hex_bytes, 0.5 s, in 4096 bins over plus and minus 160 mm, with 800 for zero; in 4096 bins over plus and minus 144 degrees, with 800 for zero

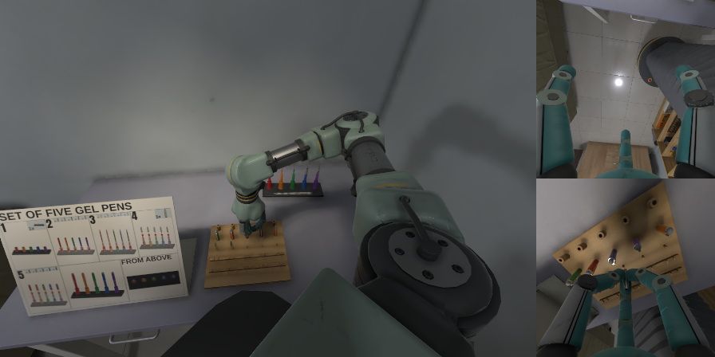R -54 569 391, 0 100 0, 60 0 -80, 3, tips 0 -9 146, 8 5 146, -9 5 147. L -426 298 -37, 0 100 0, 71 0 70, 142, tips 0 82 147, 71 -41 147, -71 -41 147. Base. Head -45 42. Camera 667, 0 67 74, 100 0 0

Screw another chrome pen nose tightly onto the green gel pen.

D9C5956018007FD863FFF8008008008008008008008008007FF8097FE800800800000800800800800800800800800800800800800800800
